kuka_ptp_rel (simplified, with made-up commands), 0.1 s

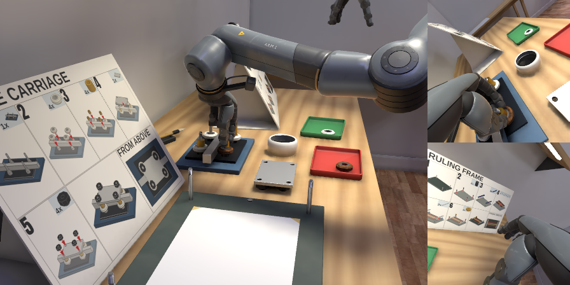R joints 38 53 -33 133 40 -98 62, 529 -144 293, 0 0 -100, 100 0 0, 96, tips 17 -13 122, 29 106 123, 6 107 125, -18 107 121. L joints 12 46 2 84 78 -82 -63, 533 417 61, -1 1 -100, -48 88 1, 11, tips 17 -33 123, 25 -60 124, 6 -61 124, -13 -40 63. Torso joints 702. Camera -95 1139 395, 64 -69 -34, -74 -68 0

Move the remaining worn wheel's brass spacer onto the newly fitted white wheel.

L: PTP_REL {A1 0.04, A2 0.55, A3 0.53, A4 1.05, A5 0.38, A6 -0.80, A7 0.98}
L: GRIP(0.0)
